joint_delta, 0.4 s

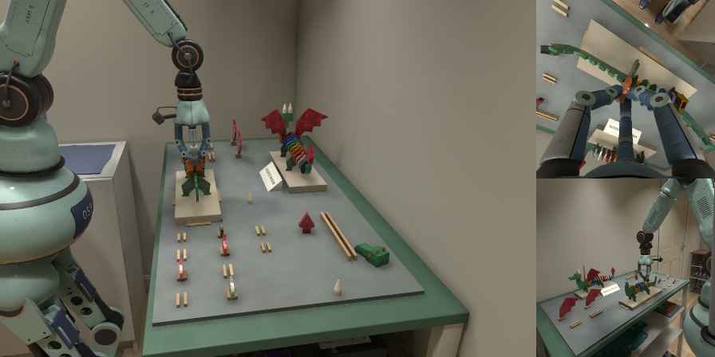R joints -1 13 125 -5 37 -90, 378 -6 139, 1 -5 -100, -8 100 -5, 2, tips 0 -13 147, 6 3 146, -6 4 146. Torso joints 310. Base. Camera 449 -1036 514, 11 91 -39, 99 -11 1

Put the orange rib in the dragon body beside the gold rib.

R494506508485480535498t501515492i492488493m506490495
